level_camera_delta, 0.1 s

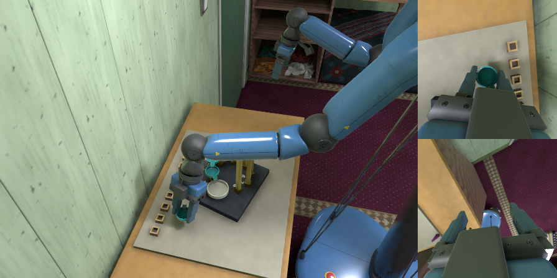R 261 782 1225, -15 98 8, 47 0 88, 94. L -101 871 605, -20 94 -28, -81 0 59, 44. Camera 935, -2 69 73, 100 3 0

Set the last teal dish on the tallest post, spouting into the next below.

R500500500 L512457510496513498490
